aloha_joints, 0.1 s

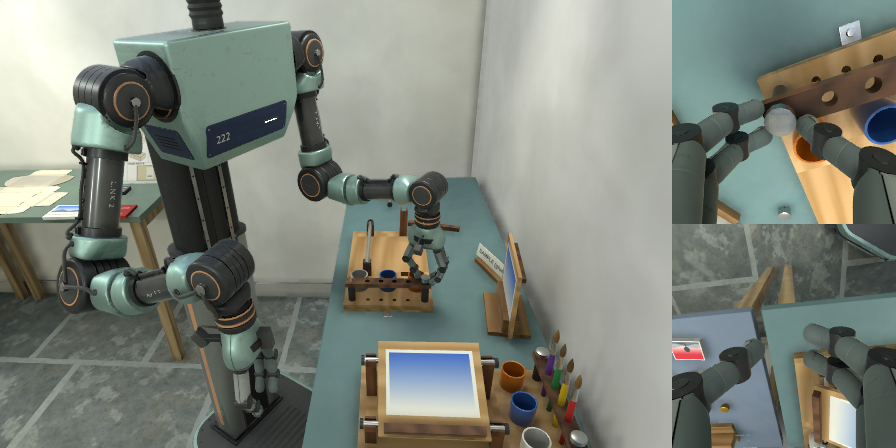R joints -2 26 118 28 -107 -104, 414 -320 192, 11 2 -99, -45 89 -3, 29, tips 0 -24 145, 12 23 146, -12 23 146. L joints 3 -2 100 -2 -103 8, 430 229 99, -1 0 -100, -99 -14 1, 21, tips 0 18 145, 12 -23 147, -12 -16 146. Torso joints 865. Base. Camera 832 -629 767, -54 69 -48, 81 59 -6
[0.046, -0.028, 1.742, -0.026, -1.792, 0.132, 0.17, 0.000, 0.018, 0.145, 0.012, -0.023, 0.147, -0.012, -0.016, 0.146, -0.035, 0.453, 2.066, 0.488, -1.863, -1.813, 0.23, 0.000, -0.024, 0.145, 0.012, 0.023, 0.146, -0.012, 0.023, 0.146, 0.865, 0.000, 0.000, 0.000]

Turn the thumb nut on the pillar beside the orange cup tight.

[0.046, -0.031, 1.743, -0.028, -1.793, 0.358, 0.18, 0.000, 0.020, 0.145, 0.012, -0.022, 0.147, -0.012, -0.016, 0.145, -0.036, 0.453, 2.066, 0.488, -1.863, -1.813, 0.23, 0.000, -0.024, 0.145, 0.012, 0.023, 0.146, -0.012, 0.023, 0.146, 0.865, 0.000, 0.000, 0.000]
